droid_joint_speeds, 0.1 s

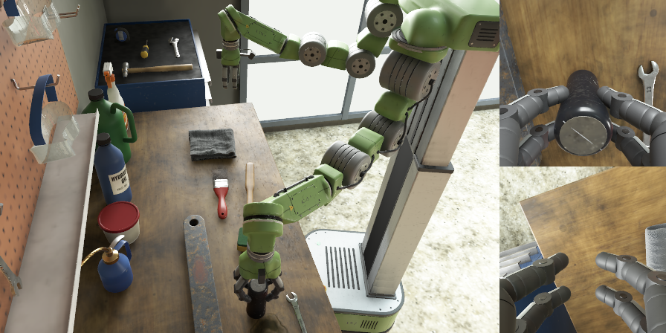R joints 4 15 71 27 120 148 26, 589 -231 153, 0 0 -100, 0 100 0, 25, tips 19 -21 146, 18 20 146, -18 20 146, -18 -20 146. L joints 51 23 52 29 47 -130 5, 426 622 86, 0 1 -100, -99 -16 0, 25, tips 19 20 146, 18 -21 146, -18 -23 146, -18 23 146. Torso joints 776. Camera 424 1161 952, 4 -75 -66, -100 -8 3

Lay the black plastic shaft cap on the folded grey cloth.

[0.00, 0.00, 0.00, 0.00, 0.00, 0.00, 0.00, 0.80, 0.000, 0.000, 0.000, 0.000, 0.000, 0.000, 0.000, 0.000, 0.000, 0.000, 0.000, 0.000, 0.00, 0.00, 0.00, 0.00, 0.00, 0.00, 0.00, 0.93, 0.003, -0.014, -0.003, 0.000, 0.014, -0.004, 0.000, 0.000, 0.000, 0.000, -0.007, -0.010, 0.000]
